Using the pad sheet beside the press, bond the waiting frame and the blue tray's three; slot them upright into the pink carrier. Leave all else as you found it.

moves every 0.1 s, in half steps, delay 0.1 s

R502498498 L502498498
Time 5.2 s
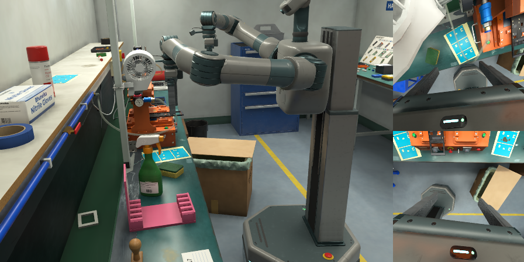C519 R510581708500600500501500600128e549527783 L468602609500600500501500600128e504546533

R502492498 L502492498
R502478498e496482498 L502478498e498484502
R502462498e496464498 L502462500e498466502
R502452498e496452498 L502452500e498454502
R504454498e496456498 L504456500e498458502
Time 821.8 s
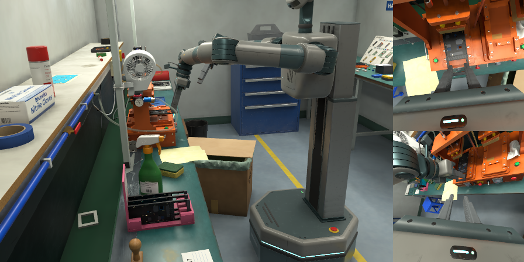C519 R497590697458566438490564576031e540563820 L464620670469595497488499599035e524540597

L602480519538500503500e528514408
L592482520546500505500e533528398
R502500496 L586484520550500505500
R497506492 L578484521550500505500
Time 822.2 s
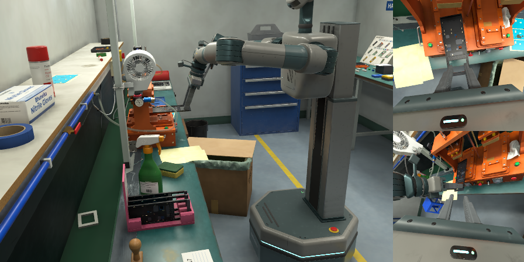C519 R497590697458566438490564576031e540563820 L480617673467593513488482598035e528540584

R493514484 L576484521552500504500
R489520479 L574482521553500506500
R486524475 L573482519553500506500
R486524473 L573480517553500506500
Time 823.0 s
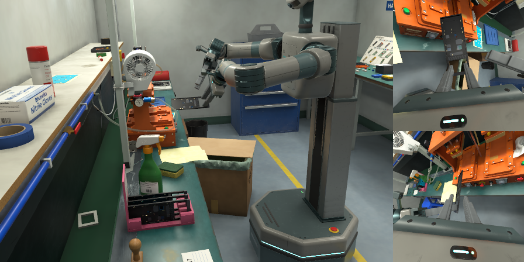C519 R493596691458567438490564576031e536567815 L502612679461570560490432573032e543562555

L524492506
hold
R502500500 L504498502502502500500
L502498500
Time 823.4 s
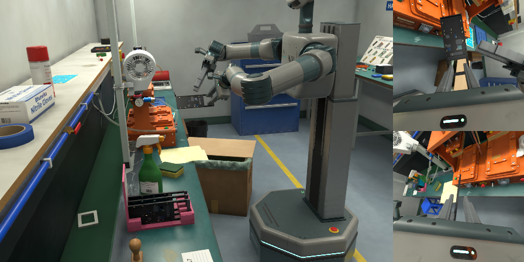C519 R491598689458566438490564576031e534569813 L507611680460562568491424564032e547569551

hold
hold
hold
hold
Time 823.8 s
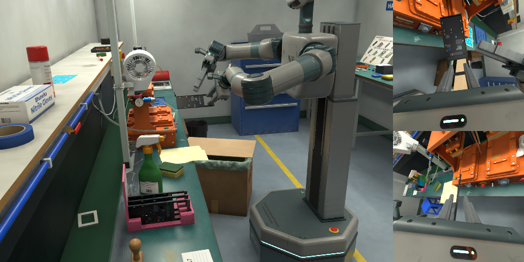C519 R491598689458566438490564576031e534569813 L507611680460562568492424564032e547569550

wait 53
R495508490498500500500
R487518479498498498500
R480528469
R478532465498496496500
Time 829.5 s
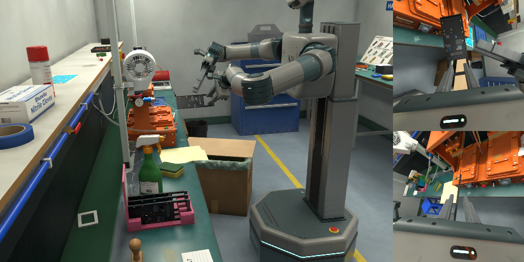C519 R490600687458566438490565575031e534570812 L507611680460562568492424564032e547568550

R480532467
R482530469498498498500
R484526473
R488522477
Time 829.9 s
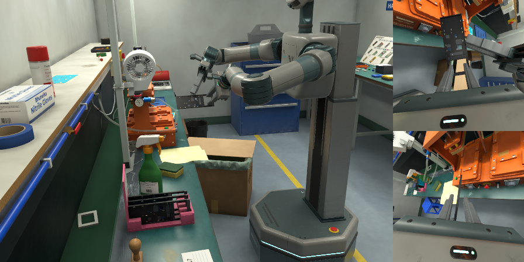C519 R486605682461566436490566575031e530574808 L507611680461562568492424564032e547568550

R493514484
hold
hold
R502498498
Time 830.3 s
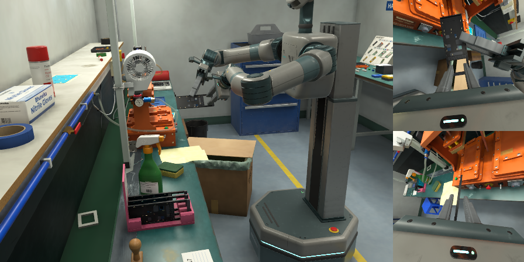C519 R485608680460566436490566575031e529576805 L507611680461561568492424564032e547568550

R502498498500500500469
hold
hold
hold
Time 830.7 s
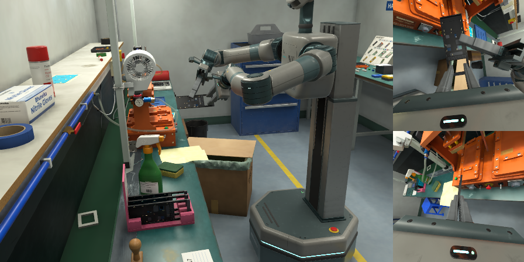C519 R485608680460566436490566575005e529576805 L507611680460562568492424564032e547568550

hold
hold
hold
hold
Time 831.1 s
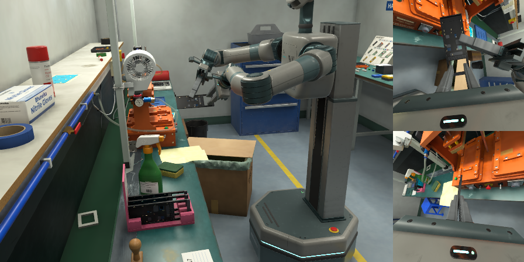C519 R485608680460567437490565575005e528576805 L507611680460562568492424565032e547568551

hold
hold
hold
hold
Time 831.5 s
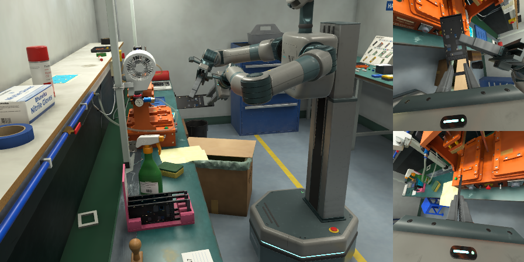C519 R485608680460567437490565575005e528576805 L507611680460562568492424565032e547568551

hold
hold
hold
hold
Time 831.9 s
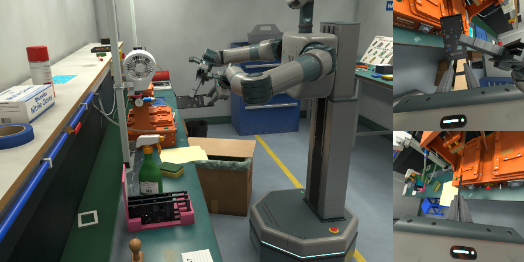C519 R485608680460567437490565575005e528576805 L507611680460562568492424565032e547568551

hold
hold
hold
hold
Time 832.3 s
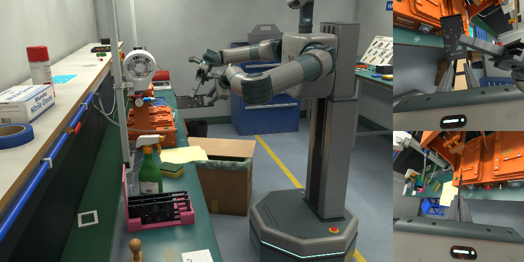C519 R485608680460567437490565575005e528576805 L507611680460562568492424565032e547568551

hold
hold
hold
hold
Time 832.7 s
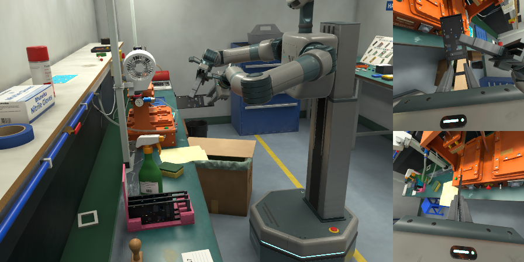C519 R485608680460567437490565575005e528576805 L507611680460562568492424565032e547568551

hold
hold
hold
hold
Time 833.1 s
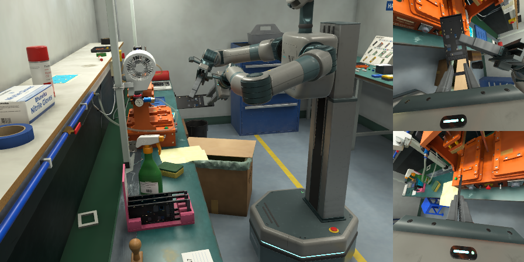C519 R485608680460567437490565575005e528576805 L507611680460562568492424565032e547568551

hold
hold
hold
hold
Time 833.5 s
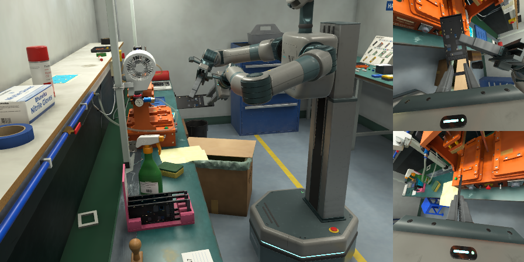C519 R485608680460567437490565575005e528576805 L507611680460562568492424565032e547568551

hold
hold
hold
hold
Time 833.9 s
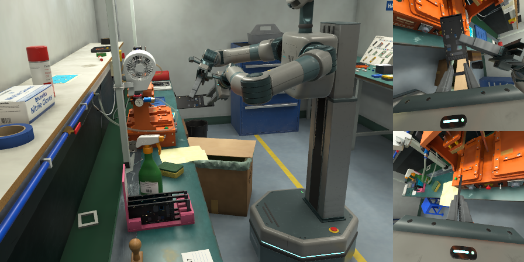C519 R485608680460567437490565575005e528576805 L507611680460562568492424565032e547568551

hold
hold
hold
hold
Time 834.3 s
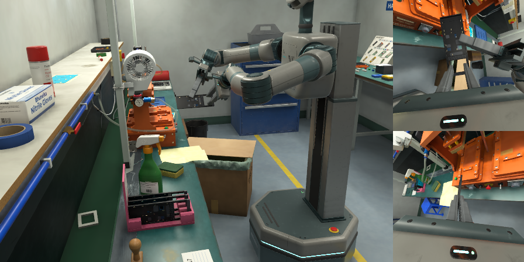C519 R485608680460567437490565575005e528576805 L507611680460562568492424565032e547568551

hold
hold
hold
hold
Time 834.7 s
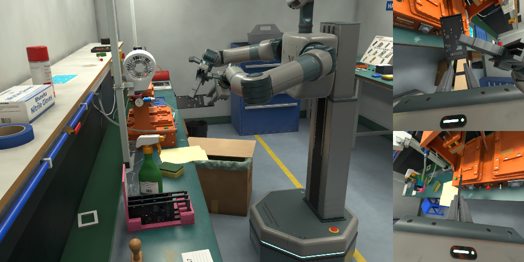C519 R485608680460567437490565575005e528576805 L507611680460562568492424565032e547568551

hold
hold
hold
hold
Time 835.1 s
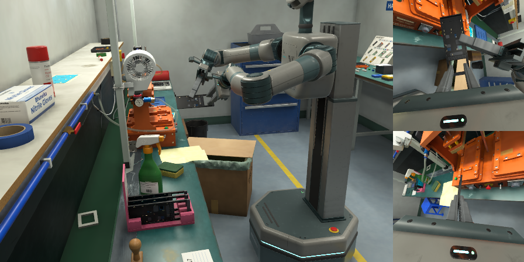C519 R485608680460567437490565575005e528576805 L507611680460562568492424565032e547568551

hold
hold
hold
hold
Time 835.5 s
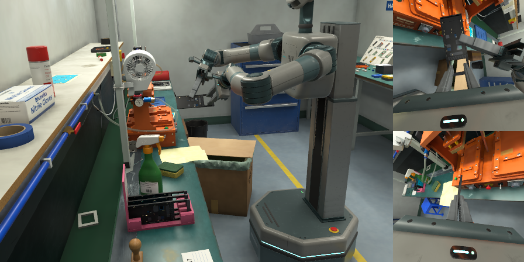C519 R485608680460567437490565575005e528576805 L507611680460562568492424565032e547568551

hold
hold
hold
hold
